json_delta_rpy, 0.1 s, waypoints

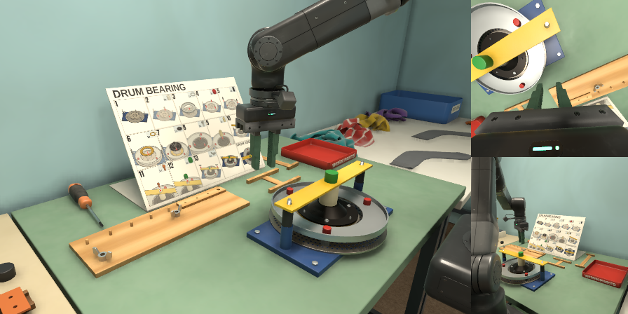R 481 247 993, 0 0 -100, 38 92 -1, 26. Base. Camera 76 754 1239, 65 -68 -34, -72 -70 2

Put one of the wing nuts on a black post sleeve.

{"arm": {"position": {"x": 42.1, "y": 40.3, "z": -15.0}, "rotation": {"roll": 0.3, "pitch": -0.2, "yaw": -8.5}}, "base": {"forward": -0.1, "left": -1.0, "turn_left": 0.0}}
